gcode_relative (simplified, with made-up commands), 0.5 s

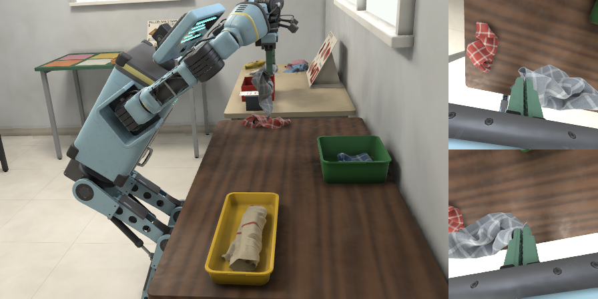R 546 -142 323, 0 1 -100, -1 -100 -1, 2. L 553 47 317, 0 1 -100, -1 -100 -1, 3. Base. Camera 582 -1757 645, -12 93 -35, 99 11 -6

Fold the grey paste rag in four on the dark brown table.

T1 G91 G1 X-0.1 Y-11.8 Z0.0 A0.0 B0.0 C0.0 S3.1
T2 G91 G1 X-0.5 Y12.1 Z0.0 A0.0 B0.0 C0.0 S3.3
